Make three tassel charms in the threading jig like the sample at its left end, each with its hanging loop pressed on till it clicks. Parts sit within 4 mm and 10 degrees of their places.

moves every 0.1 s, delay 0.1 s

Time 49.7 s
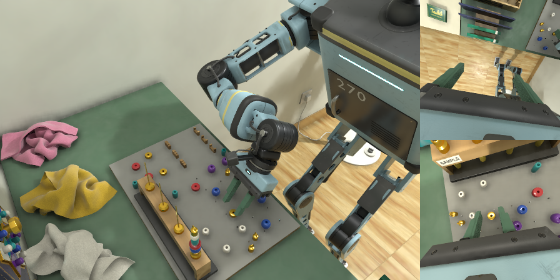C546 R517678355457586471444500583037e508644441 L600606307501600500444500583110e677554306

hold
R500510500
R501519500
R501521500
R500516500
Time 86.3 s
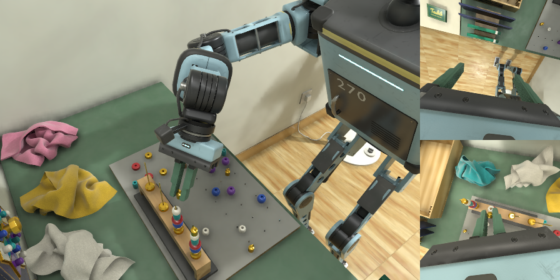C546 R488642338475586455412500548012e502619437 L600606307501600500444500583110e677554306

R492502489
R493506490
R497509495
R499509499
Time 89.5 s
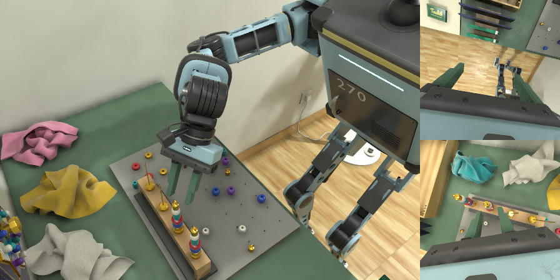C546 R488647343474586455414500550034e501623442 L600606307501600500444500583110e677554306

R483526545501512499500
R479528546501513500500
R478528546500513500500
R478528545500513500500
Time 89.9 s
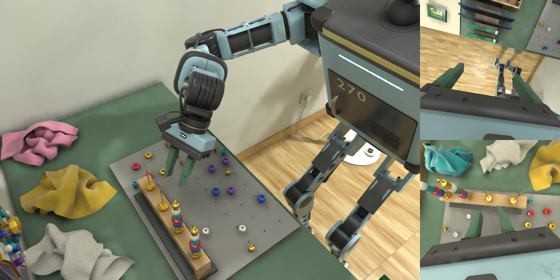C546 R481659364466586461425500566034e499631463 L600606307501600500444500583110e677554306

R478527545500513500500
R479527544500512500500
R481526541501511500500
R488524528501509500500
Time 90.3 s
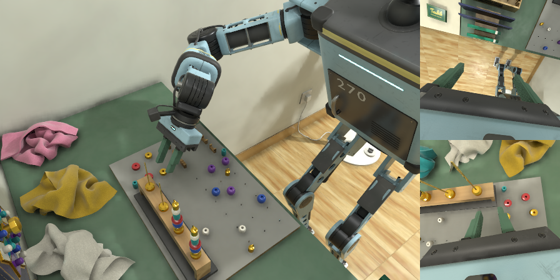C546 R473669381460585467436500577034e500634476 L600606307501600500444500583110e677554306

R494520514500506500500
R498513505
R498506502
hold
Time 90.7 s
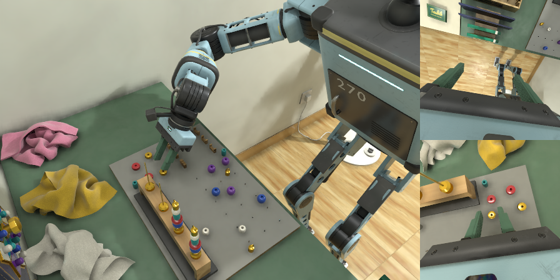C546 R469677389457586471444500583034e502637482 L600606307501600500444500583110e677554306

hold
hold
R500510499
R500519499
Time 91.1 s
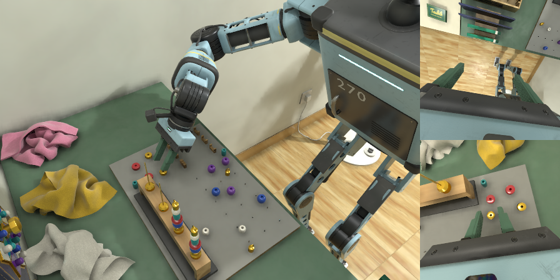C546 R469678389457586471444500583034e502637482 L600606307501600500444500583110e677554306

R501521499
R500517499
R500510500
R500503500
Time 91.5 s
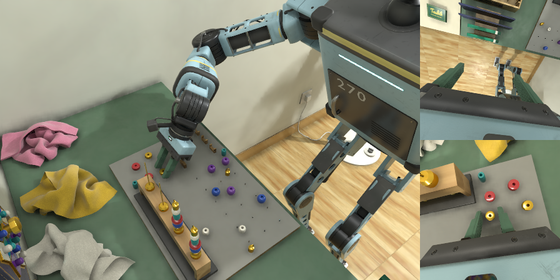C546 R469686389457586471444500583034e503640482 L600606307501600500444500583110e677554306

hold
R500501500500500500481
hold
hold
hold
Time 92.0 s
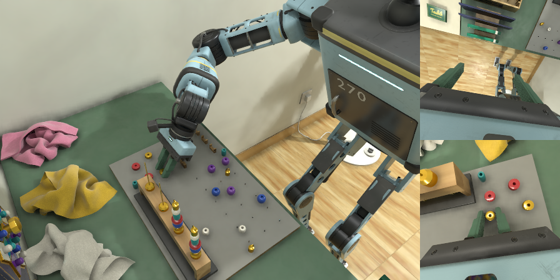C546 R469686389457585471444500583021e503640482 L600606307501600500444500583110e677554306

R500499500
R500491500
R501480498500500500490
R504469491
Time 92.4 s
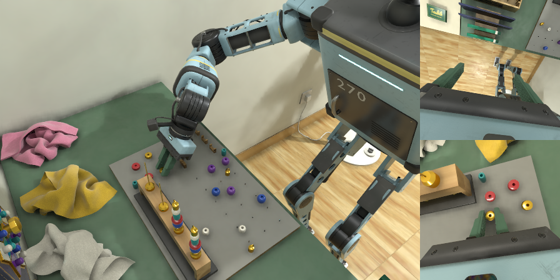C546 R469684389457586471444500583020e503640482 L600606307501600500444500583110e677554306

R508462482
R512461473
R514464468
R515465465
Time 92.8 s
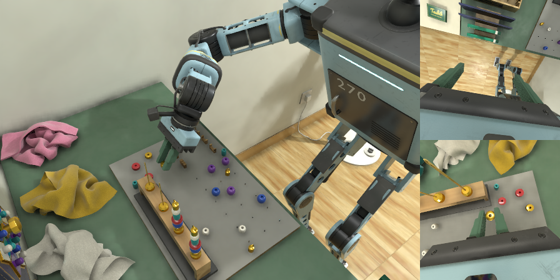C546 R474666378457586471444500583020e500634471 L600606307501600500444500583110e677554306

R515465465
R515466465
R514467465
R511468466
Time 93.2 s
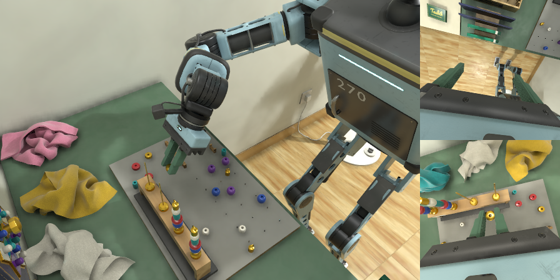C546 R480652363457586471444500583020e499628453 L600606307501600500444500583110e677554306

R507472470
R499481478
R493490486
R493495493
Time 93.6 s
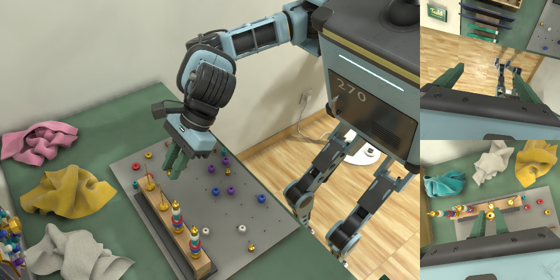C546 R481643354457586471444500583020e500623443 L600606307501600500444500583110e677554306

R496498496
R498499498
hold
R499500500
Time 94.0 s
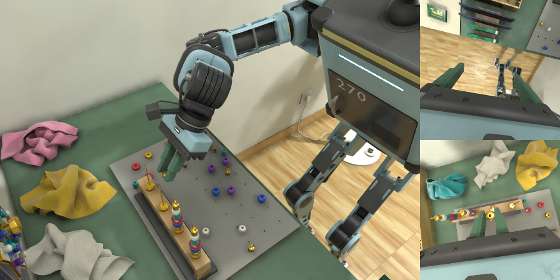C546 R479642352457585471444500583020e500621441 L600606307501600500444500583110e677554306

hold
hold
R500500500
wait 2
R494501496499500499500
R489502492498500498500
R490505492
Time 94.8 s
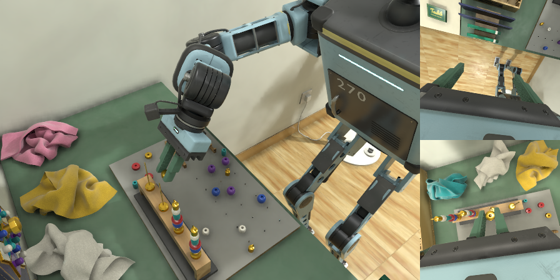C546 R478643352457586471444501583020e501621441 L600605307501600500444500583110e677554306

R494508495499500500500
R497511498
R499515500
R499523501
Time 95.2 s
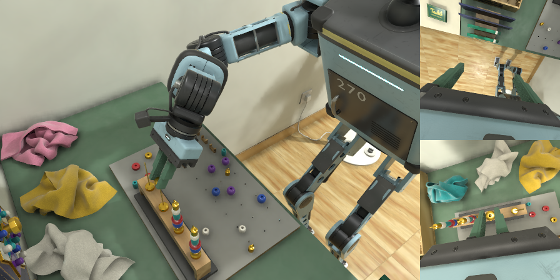C546 R475646349458586469444502583020e501623440 L600606307501600500444500583110e677554306

R500530501
R500533500
R500532500
R500528500
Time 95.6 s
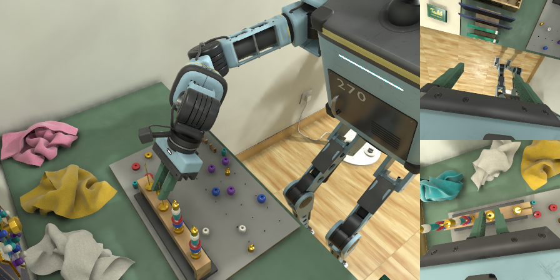C546 R475657349459586469444503583020e502629442 L600606307501600500444500583110e677554306

R500522500500500500514
R500511500500500500512
R500504500
R500500500
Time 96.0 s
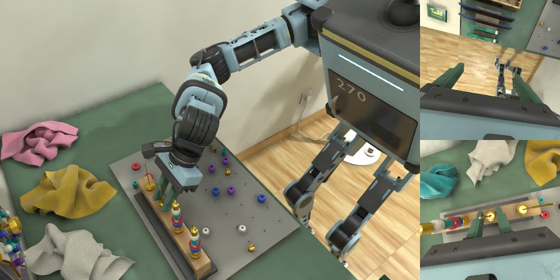C546 R475667349459586469444503583032e503633443 L600606307501600500444500583110e677554306

hold
hold
hold
R509499506500499500503
R519499513500498500500
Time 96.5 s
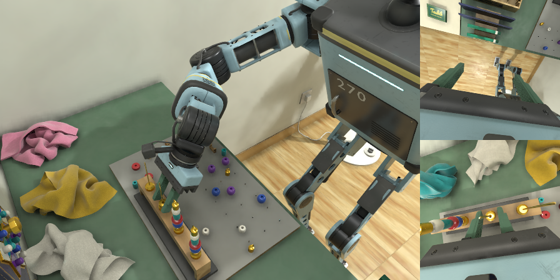C546 R476667350459586469443503582035e503633444 L600606307501600500444500583110e677554306

R532500517500494500500
R543503517500490500500
R550506515501487500500
R554508511501485500500
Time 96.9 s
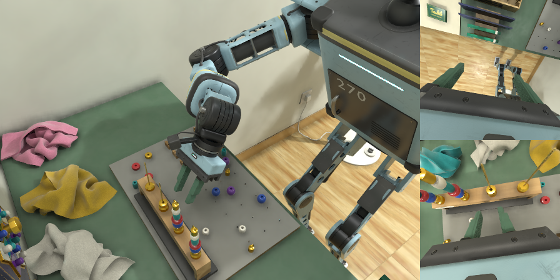C546 R490667357462585464435503576035e502636450 L600606307501600500444500583110e677554306

R555508509501484501500
R556509509501483501500
R556509509501483500500
R556509509501484500500
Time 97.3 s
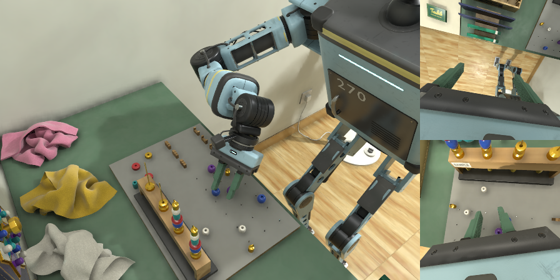C546 R514670361470585457419501559035e503640455 L600606307501600500444500583110e677554306

R553509508501484500500
R547509507501486500500
R532512505501490500500
R515514503501494500500
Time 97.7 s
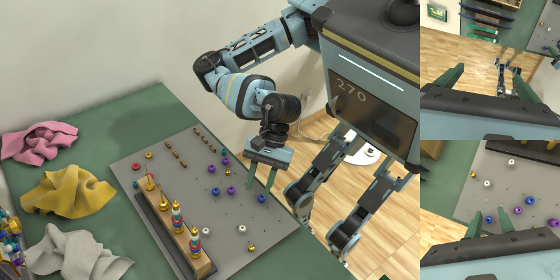C546 R535674364479585452408500540035e505644454 L600606307501600500444500583110e677554306

R505510501500496500500
R502505500
hold
R500501500
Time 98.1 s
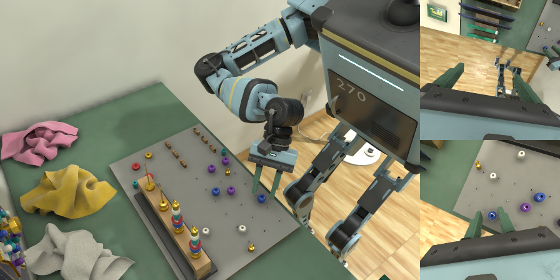C546 R538678364481586452407500536035e506646454 L600606307501600500444500583110e677554306

hold
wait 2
R499509501
R498518502
R499520502
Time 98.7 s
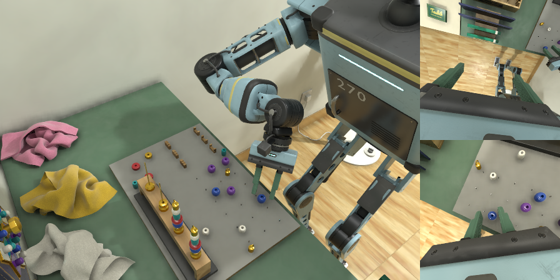C546 R537679365481586452407500536035e506647455 L600606307501600500444500583110e677554306

R500515501
R500509500
hold
hold
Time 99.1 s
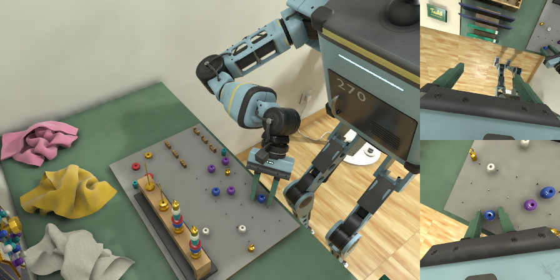C546 R537685365481586452407500536035e507649457 L600606307501600500444500583110e677554306

R500501500500500500481
hold
hold
hold
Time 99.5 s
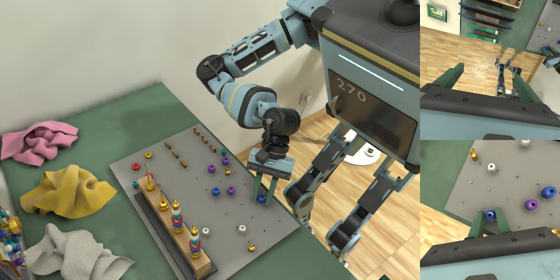C546 R537685365482585451407500536022e507650457 L600606307501600500444500583110e677554306

R499499500
R499491500501501500500
R497480499500502500490
R488470497500505500500
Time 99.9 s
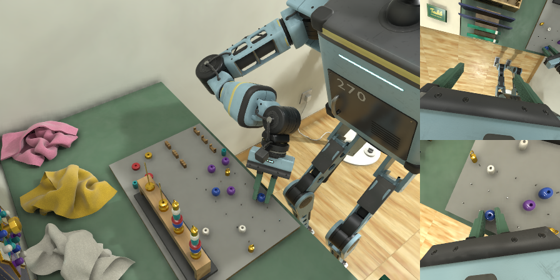C546 R537683365481586452407500537022e507649457 L600606307501600500444500583110e677554306

R477465495500509500500
R466466493500511500500
R459469492500513500500
R455471492500514500500
